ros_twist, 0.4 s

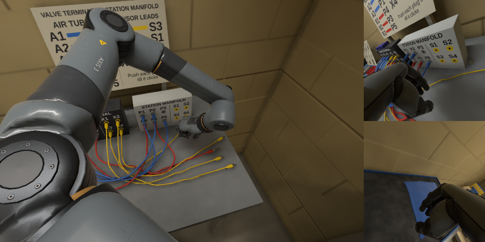R 348 -452 316, -1 1 -100, 3 -100 -1, 23, tips 17 27 123, 25 66 124, 6 66 125, -13 40 67. L 483 263 94, 8 4 -100, 14 -99 -3, 22, tips 17 -27 124, 25 -66 124, 6 -66 124, -13 -40 66. Base. Head 35 48. Camera 115 45 649, 55 38 -74, 57 -82 0

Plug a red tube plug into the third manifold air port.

right_twist: {linear: {x: 0.000, y: 0.000, z: 0.000}, angular: {x: 0.00, y: 0.00, z: 0.00}}
right_gripper: {position: 0.022}
right_thumb: {thumb_x: 0.000, thumb_y: 0.000, thumb_z: 0.000}
right_index: {index_x: 0.000, index_y: 0.000, index_z: 0.000}
right_middle: {middle_x: 0.000, middle_y: 0.000, middle_z: 0.000}
right_ring: {ring_x: 0.000, ring_y: 0.000, ring_z: 0.000}
left_twist: {linear: {x: 0.021, y: -0.112, z: -0.021}, angular: {x: -0.04, y: 0.00, z: -0.66}}
left_gripper: {position: 0.022}
left_thumb: {thumb_x: 0.000, thumb_y: 0.000, thumb_z: 0.000}
left_index: {index_x: 0.000, index_y: 0.000, index_z: 0.000}
left_middle: {middle_x: 0.000, middle_y: 0.000, middle_z: 0.000}
left_ring: {ring_x: 0.000, ring_y: 0.000, ring_z: 0.000}
cmd_vel: {linear: {x: 0.000, y: 0.000}, angular: {z: 0.000}}
head: {pan: 0.00, tilt: 0.00}
